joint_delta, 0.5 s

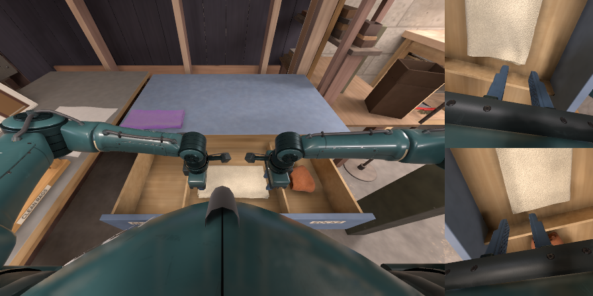R joints 78 47 -104 123 66 -75 -11, 357 -165 756, 7 -1 -100, 100 1 7, 35. L joints 77 30 -101 116 67 -80 0, 356 73 757, 7 1 -100, -100 0 -7, 35. Torso joints 319. Base. Head 0 50. Camera 106 0 1242, 64 0 -77, 0 -100 0

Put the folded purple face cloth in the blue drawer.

R588402564450620429514504 L566590582522594443737504 B500500500
